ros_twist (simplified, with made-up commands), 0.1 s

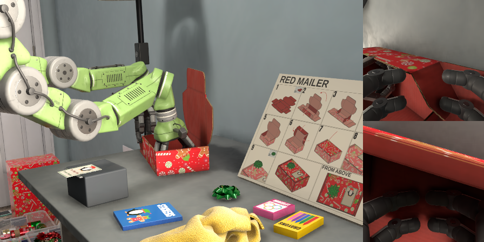R 590 -16 762, 19 3 -98, -98 0 -19, 6, tips 18 -12 131, 18 10 129, -18 12 130, -18 -12 130. L 583 162 818, -21 -63 -75, 22 72 -66, 40, tips 19 28 131, 18 -28 131, -18 -28 131, -18 28 131. Base. Camera -95 -1250 1169, 49 85 -19, 86 -50 -5

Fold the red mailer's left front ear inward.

right_twist: {linear: {x: 0.000, y: 0.000, z: 0.000}, angular: {x: 0.00, y: 0.00, z: 0.00}}
right_gripper: {position: 0.036}
right_thumb: {thumb_x: 0.000, thumb_y: 0.000, thumb_z: 0.000}
right_index: {index_x: 0.000, index_y: 0.000, index_z: 0.000}
right_middle: {middle_x: 0.000, middle_y: 0.000, middle_z: 0.000}
right_ring: {ring_x: 0.000, ring_y: 0.000, ring_z: 0.000}
left_twist: {linear: {x: 0.033, y: -0.050, z: 0.005}, angular: {x: 0.00, y: 0.00, z: 0.00}}
left_gripper: {position: 0.040}
left_thumb: {thumb_x: 0.000, thumb_y: 0.000, thumb_z: 0.000}
left_index: {index_x: 0.000, index_y: 0.000, index_z: 0.000}
left_middle: {middle_x: 0.000, middle_y: 0.000, middle_z: 0.000}
left_ring: {ring_x: 0.000, ring_y: 0.000, ring_z: 0.000}
cmd_vel: {linear: {x: 0.000, y: 0.000}, angular: {z: 0.00}}
